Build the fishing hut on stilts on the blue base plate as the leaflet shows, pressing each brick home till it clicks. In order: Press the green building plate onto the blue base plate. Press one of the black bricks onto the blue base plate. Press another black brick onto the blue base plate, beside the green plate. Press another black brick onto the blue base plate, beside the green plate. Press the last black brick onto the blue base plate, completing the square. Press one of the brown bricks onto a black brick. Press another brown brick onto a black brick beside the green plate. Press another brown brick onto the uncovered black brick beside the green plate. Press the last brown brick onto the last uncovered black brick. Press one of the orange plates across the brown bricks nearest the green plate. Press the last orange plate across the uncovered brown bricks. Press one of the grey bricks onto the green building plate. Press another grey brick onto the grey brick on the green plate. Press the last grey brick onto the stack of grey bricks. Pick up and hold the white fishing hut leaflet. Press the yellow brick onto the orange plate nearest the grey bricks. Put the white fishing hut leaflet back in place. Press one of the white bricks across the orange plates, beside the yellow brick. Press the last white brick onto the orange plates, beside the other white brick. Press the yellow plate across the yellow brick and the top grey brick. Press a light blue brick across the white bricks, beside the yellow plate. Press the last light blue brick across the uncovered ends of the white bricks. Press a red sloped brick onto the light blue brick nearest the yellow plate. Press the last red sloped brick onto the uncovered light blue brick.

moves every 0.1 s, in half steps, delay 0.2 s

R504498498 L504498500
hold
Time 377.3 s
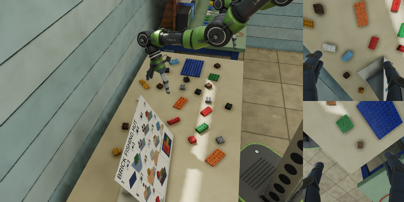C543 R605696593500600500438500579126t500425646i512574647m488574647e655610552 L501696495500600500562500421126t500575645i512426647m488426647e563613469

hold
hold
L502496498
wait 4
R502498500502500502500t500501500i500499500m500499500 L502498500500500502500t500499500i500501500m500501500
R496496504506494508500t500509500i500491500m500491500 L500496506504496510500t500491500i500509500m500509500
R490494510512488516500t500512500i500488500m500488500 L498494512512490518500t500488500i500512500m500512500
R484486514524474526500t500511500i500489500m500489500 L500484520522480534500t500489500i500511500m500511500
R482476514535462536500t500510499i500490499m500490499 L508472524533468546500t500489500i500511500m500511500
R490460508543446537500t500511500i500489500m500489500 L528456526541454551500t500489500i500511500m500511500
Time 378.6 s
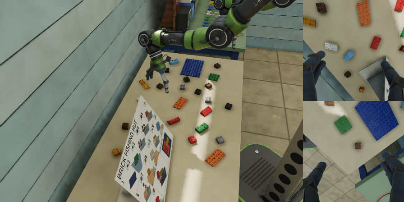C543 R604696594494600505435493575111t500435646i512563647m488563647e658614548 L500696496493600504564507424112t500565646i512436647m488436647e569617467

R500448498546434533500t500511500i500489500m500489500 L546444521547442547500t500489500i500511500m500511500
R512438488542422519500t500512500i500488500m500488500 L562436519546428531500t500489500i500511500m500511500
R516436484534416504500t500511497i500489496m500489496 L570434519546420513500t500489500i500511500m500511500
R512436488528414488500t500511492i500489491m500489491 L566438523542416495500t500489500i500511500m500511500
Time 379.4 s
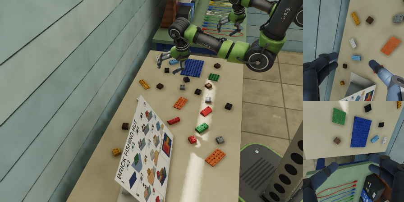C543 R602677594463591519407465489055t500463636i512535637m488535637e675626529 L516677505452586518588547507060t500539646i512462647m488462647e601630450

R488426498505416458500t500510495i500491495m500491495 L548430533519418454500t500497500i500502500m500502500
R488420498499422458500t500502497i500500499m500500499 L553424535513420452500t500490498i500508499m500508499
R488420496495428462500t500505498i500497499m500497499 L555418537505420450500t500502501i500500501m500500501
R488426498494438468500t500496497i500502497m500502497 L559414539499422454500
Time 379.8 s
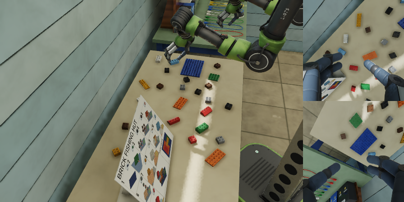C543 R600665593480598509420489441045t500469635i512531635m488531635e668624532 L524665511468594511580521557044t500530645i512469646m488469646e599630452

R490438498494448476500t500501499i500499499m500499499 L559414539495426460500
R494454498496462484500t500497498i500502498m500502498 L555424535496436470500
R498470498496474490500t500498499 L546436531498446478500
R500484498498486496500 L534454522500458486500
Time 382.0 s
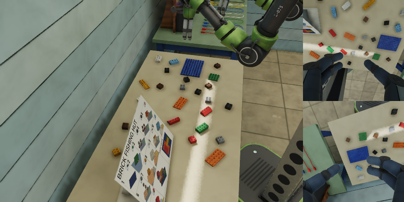C543 R590650590499600499457499410050t500466631i512533633m488533633e652620533 L535641517500600500520501598045t500532645i512470647m488470647e589628454

hold
hold
hold
hold
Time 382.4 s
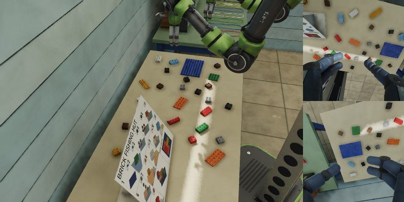C543 R576650584501600500460500408050t500466631i512533633m488533633e645620531 L523643510501600500517499599045t500532645i512470647m488470647e584629450

hold
hold
hold
hold
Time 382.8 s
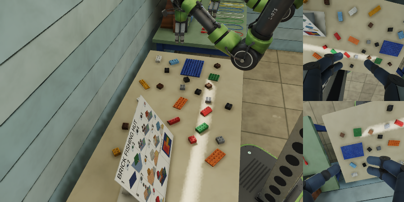C543 R580650586500600499460499408050t500466631i512533633m488533633e645620532 L527642512500600500517500598045t500532645i512470647m488470647e585628450

hold
hold
hold
hold
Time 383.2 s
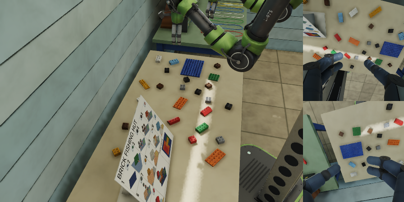C543 R578650585500600500460500408050t500466631i512533633m488533633e645620531 L526642511501600500517500599045t500532645i512470647m488470647e585628450

R500502498 L500502500
R498508498e496506502 L498508498e498508502
R498516498e498516502 L498516498e498518502
R502526498e498528502 L502526498e498528502
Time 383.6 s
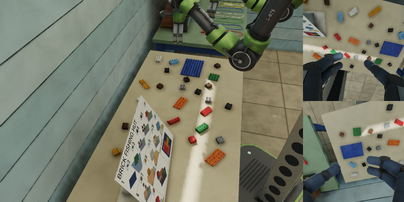C543 R579650585500600499460500408050t500466631i512533633m488533633e645620532 L526642511500600500517500598045t500532645i512470647m488470647e585629450

R504534500e498536502 L504534500e498538502
R504544500e498544502 L504544500e498544502
R504554500e500548502 L504552500e500550500
R502558500e500550500 L502558498e502550498
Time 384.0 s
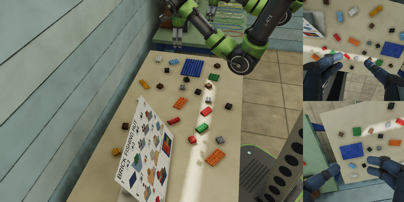C543 R579656585500600500460500408050t500466631i512533633m488533633e645626532 L526649511500600500517500598045t500532645i512470647m488470647e585635450

R502558498e500550500 L502558498e502550498
R502552498e498548500 L502552498e500550500
R504548498e498548502 L502548500e498550502
R504548500e498548502 L504546500e498550502
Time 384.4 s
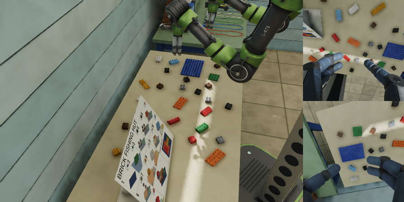C543 R579667585500600500460500408050t500466631i512533633m488533633e646636531 L526659511501600500517500598045t500532645i512470647m488470647e585644450

R504550500e498548502 L504548500e498550502
R502548500e498548502 L502548500e498550502
R502548498e498548502 L502550500e498550502
R502546498e498548502 L502548498e498550502
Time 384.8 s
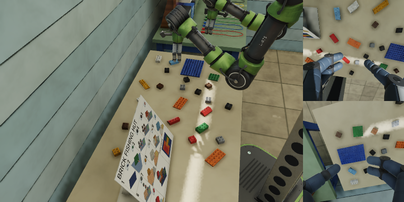C543 R579676585500600500460500408050t500466631i512533633m488533633e646645531 L526668511500600500517500598045t500532645i512470647m488470647e585653450

R502550498e498550502 L502550498e498550500
R502548500e498550502 L502548498e498550502
R502550500e498550502 L502550500e498550502
R502548500e498550502 L502548500e498550502
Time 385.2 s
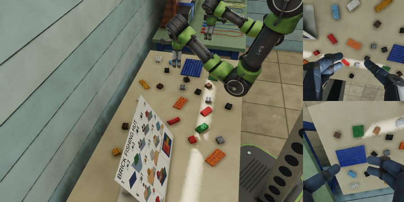C543 R579685585500600500460500408050t500466631i512533633m488533633e646654531 L526677511500600500517500598045t500532645i512470647m488470647e585662450

R502550500e498550502 L502550500e498550502
R502548500e498550502 L502548500e498550502
R502550498e498550502 L504548498e498550502
R504550498e498550500 L504550498e498550500
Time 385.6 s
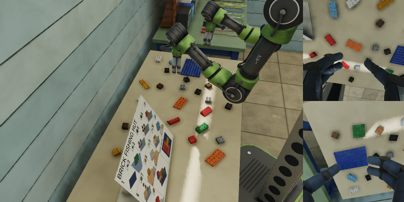C543 R579694585500600500460500408050t500466631i512533633m488533633e645663531 L526686511500600500517500598045t500532645i512470647m488470647e585671450

R504548498e498550502 L502548498e498550502
R502550500e498550502 L502550500e498550502
R502550500e498550502 L502548500e498550502
R502548500e498550502 L502548500e498550502
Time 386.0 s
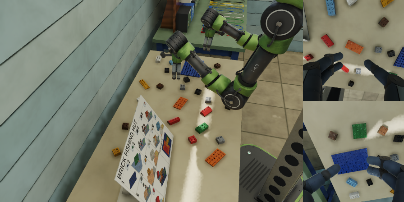C543 R579703585500600500460500408050t500466631i512533633m488533633e646672531 L526695511500600500517500598045t500532645i512470647m488470647e585680450

R502546500e498550502 L502546500e498550502
R502548500e498550502 L502548500e498550502
R502550500e498550502 L502548500e498550502
R502552498e498550500 L502550500e500550500
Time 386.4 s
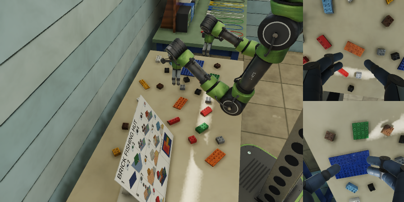C543 R579712585500600500460500408050t500466631i512533633m488533633e645681531 L526704511500600500517500598045t500532645i512470647m488470647e585689450

R502548498e498548500 L502548498e498550502
R502542498e496548502 L502542498e496548502
R502532500e496544502 L502534498e494546504
R502522500e496532502 L502522500e494534504
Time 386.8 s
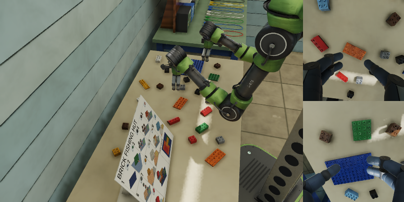C543 R579721585500600499460500408050t500466631i512533633m488533633e645690531 L526713511501600500517500598045t500532645i512470647m488470647e585698450

R502512500 L502512500
hold
hold
R512506486 L514504506500502500500
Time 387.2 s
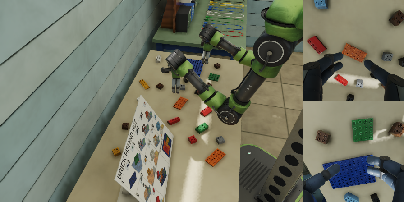C543 R579724585500600500460500408050t500466631i512533633m488533633e645694532 L526716511500600500517500599045t500532645i512470647m488470647e584703450

R524514472 L530510518500506500500
R541528447 L557518535500516500500
R555540431 L581528549500524500500
R555552429 L601536563500534500500
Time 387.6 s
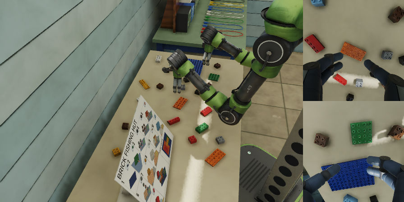C543 R582726581500600500460500408050t500466631i512533633m488533633e649697529 L530718514500600500521500598045t500532645i512470647m488470647e586703450

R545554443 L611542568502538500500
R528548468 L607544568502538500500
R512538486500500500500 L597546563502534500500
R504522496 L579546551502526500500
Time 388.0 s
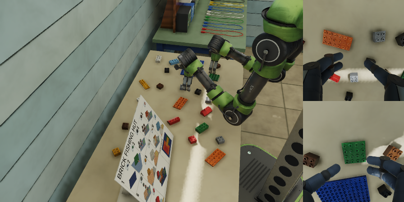C543 R590735571500600500460500408050t500466631i512533633m488533633e660701522 L549725525500600500542500591045t500532645i512470647m488470647e592704450

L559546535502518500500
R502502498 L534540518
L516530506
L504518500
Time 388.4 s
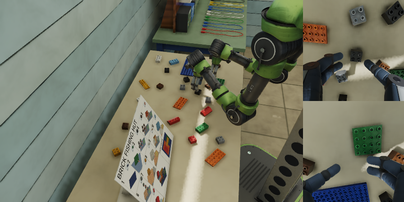C543 R591738570500600500460500408050t500466631i512533633m488533633e661702521 L560733533500600500553500585045t500532645i512470647m488470647e595704449

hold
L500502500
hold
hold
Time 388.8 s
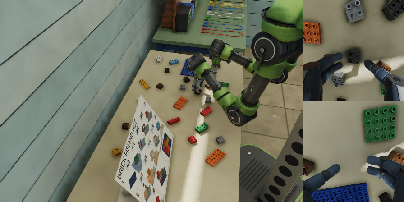C543 R590738570500600500460500408050t500466631i512533633m488533633e661702521 L560735533500600500553500585045t500532645i512470647m488470647e596704448

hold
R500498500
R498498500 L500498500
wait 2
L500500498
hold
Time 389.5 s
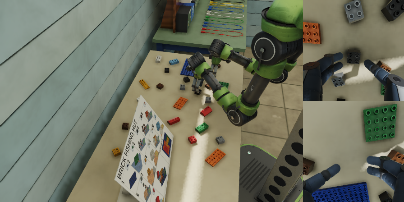C543 R590738570500600500460500408050t500466631i512533633m488533633e661702521 L560735533500600500553500585045t500532645i512470647m488470647e596704449

hold
R500486498 L502486498
R500470496500496500500 L500472494500498500500
R496460492500476500500 L492452480500482500500
R494462488500454500500 L481438462498464500500
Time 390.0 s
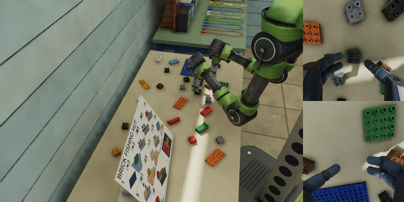C543 R590736570500600500461500408050t500466631i512533633m488533633e660701522 L560733533500600500553500585045t500532645i512470647m488470647e596704449

R492468486500430500500 L477436448498448500500
R490472486500418500500 L477442444500440500500
R490476486500410500500 L479452450500444500500
R492478486500410502500 L481460458500454500500
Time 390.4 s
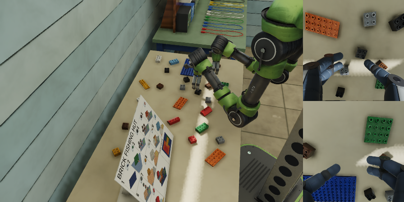C543 R588730568501600500496500400050t500466631i512533633m488533633e663702520 L556723525500600500528500596045t500532645i512470647m488470647e597705446

R492480488500414502500 L486470468498468500500
R492482488500422502500 L490480478498478500500
R492484488500434502500 L496488486
R494486490500448502500
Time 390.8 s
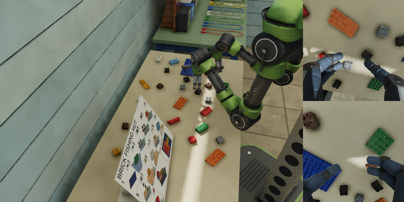C543 R586726566501600500548499412050t500466631i512533633m488533633e668703519 L553717519500600500505500600045t500532645i512470647m488470647e598705443

R496488492500462502500
R498492494500476500500
R500494496500486500500 L502500500
hold
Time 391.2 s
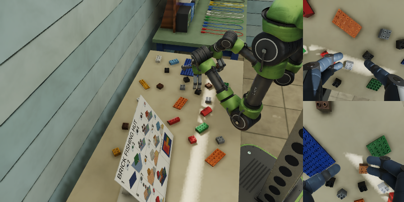C543 R585724564500600500570500428050t500466631i512533633m488533633e669704519 L553716518500600500503500600045t500532645i512470647m488470647e598705443

hold
hold
B501499500
B503491500
B506477500
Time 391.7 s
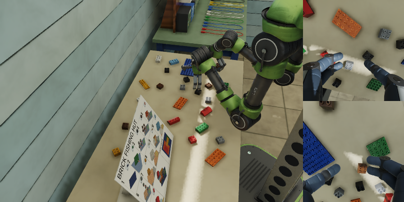C543 R585724564500600500572500430050t500466631i512533633m488533633e669704519 L553717519500600499503501600045t500532645i512470647m488470647e598705443

B510462501
L508498508 B512454501
B512455500
B509465500
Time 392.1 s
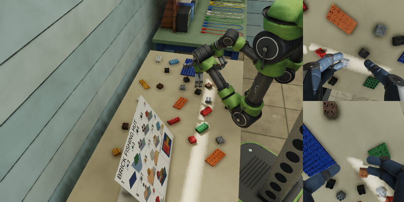C543 R591724573501600500572500430050t500466631i512533633m488533633e677704531 L559717528501600500503500600045t500532645i512470647m488470647e606705455

B505481500
hold
hold
hold
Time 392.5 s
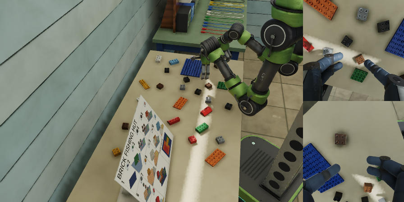C543 R599724586500600499572499430050t500466631i512533633m488533633e682704539 L567717540500600499503501600045t500532645i512470647m488470647e612705464

hold
hold
hold
hold
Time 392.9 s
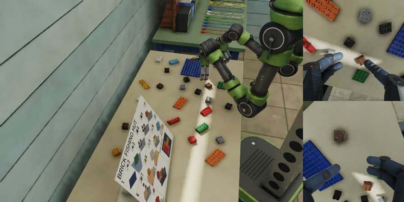C543 R598724584500600500572500430050t500466631i512533633m488533633e682704539 L566717538501600500503500600045t500532645i512470647m488470647e611705463

R500498496
hold
hold
hold
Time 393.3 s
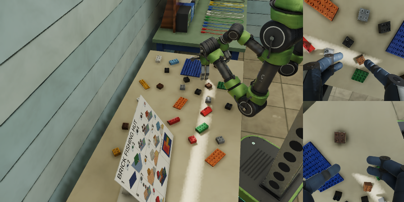C543 R598724584500600500572500430050t500466631i512533633m488533633e682704539 L566717539500600499503501600045t500532645i512470647m488470647e612705463

R502500488500496500500
R504504470500492500500
R505510442500482500500
R509514418500474502500
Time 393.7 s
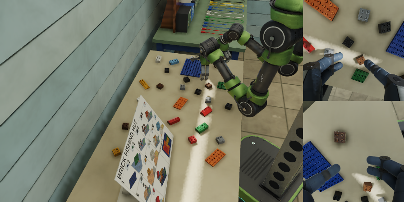C543 R598724583500600500572500431050t500466631i512533633m488533633e683704538 L566717539500600499503501600045t500532645i512470647m488470647e612705463

R511520396500466502500
R510526384498464502500
R508528386498466502500
R509530398498468502500
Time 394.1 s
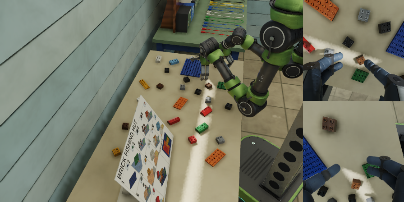C543 R599727568500600500583500444050t500466631i512533633m488533633e691705534 L566717539500600499503501600045t500532645i512470647m488470647e612705463

R507534422500472502500
R505540444500476500500
R504536470500484498500
R502528486500490498500
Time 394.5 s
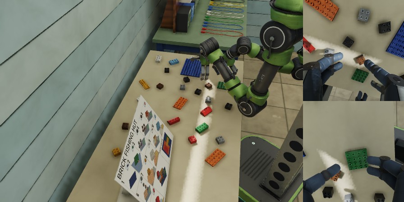C543 R600733551499600500592501461050t500466631i512533633m488533633e699705532 L566717539500600499503501600045t500532645i512470647m488470647e611705464

R502516496
hold
hold
hold
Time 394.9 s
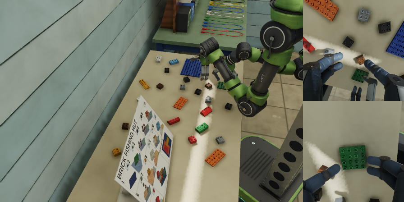C543 R601738549500600500594500467050t500466631i512533633m488533633e700705532 L566717539500600499503501600045t500532645i512470647m488470647e611705464

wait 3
R502498500
hold
hold
R502500500
hold
hold
R500512498
R500526498
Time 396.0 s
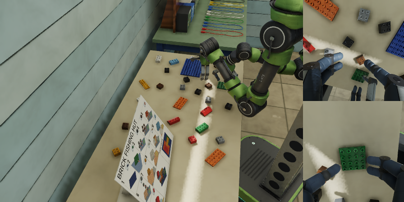C543 R601738549500600500594500466050t500466631i512533633m488533633e700705531 L566717539500600499503501600045t500532645i512470647m488470647e612705464

R500534498
R500532498
R500524498
R502516498
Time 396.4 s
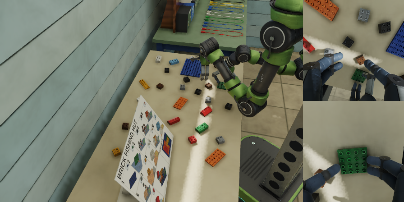C543 R601743549500600500594500466050t500466631i512533633m488533633e701705531 L566717539500600499503501600045t500532645i512470647m488470647e612705464

hold
hold
hold
R500504500t500505498i500495498m500495498
R500506500
